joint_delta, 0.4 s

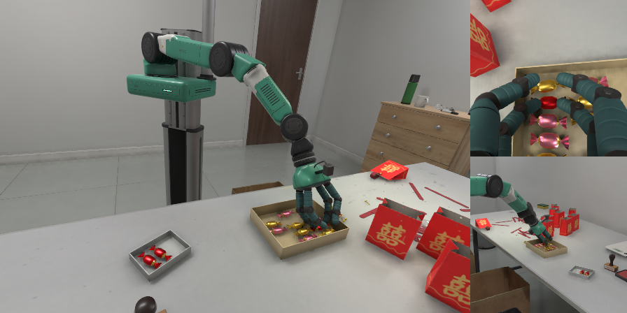R joints -69 87 41 147 -18 -34, 379 731 37, 36 49 -79, 69 -71 -13, 20, tips 18 -18 147, 18 18 147, -18 18 147, -18 -18 147. Torso joints 826. Camera 907 662 393, -87 -31 -39, -36 93 8

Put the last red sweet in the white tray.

R500502498501499499487t500507500i500493500m500493500r500507500
